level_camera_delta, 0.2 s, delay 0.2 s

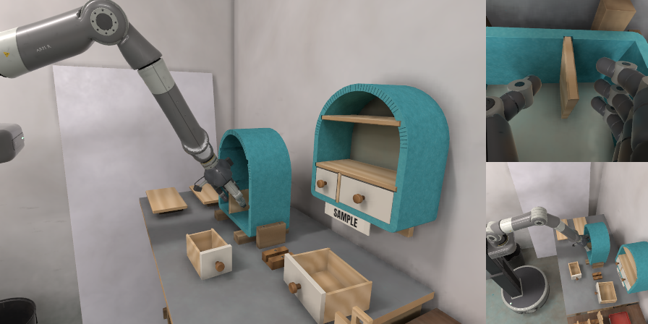R -27 355 973, 47 81 35, -48 -10 87, 72, tips 0 -47 176, 30 46 179, 0 48 179, -30 48 179. Base. Camera 466, 0 22 98, 100 -1 0

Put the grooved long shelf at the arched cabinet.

R453464470500500501580t500456500i500543499m500539500r500540499 B500500500
